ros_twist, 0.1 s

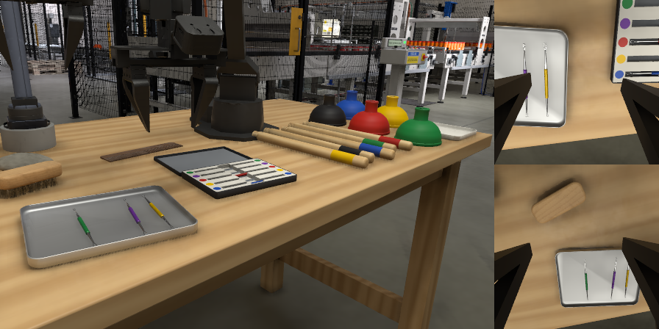R 289 7 192, -2 0 -100, 1 100 0, 66. L 405 155 116, -2 0 -100, 2 100 0, 66. Camera 942 -59 234, -80 51 -30, 53 85 3

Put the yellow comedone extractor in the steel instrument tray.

finished: true
